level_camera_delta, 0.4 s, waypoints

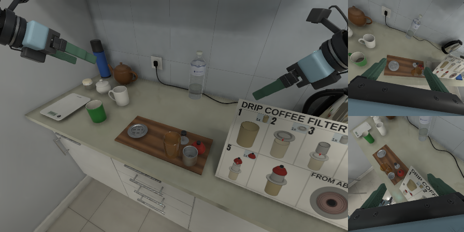R 251 202 349, -37 80 48, 80 1 60, 110. L -259 161 428, 53 64 55, 82 -22 -53, 100. Base. Camera 1440, 0 65 76, 100 0 0

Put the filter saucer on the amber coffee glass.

R500500500 L529609540491484514496 B500500500
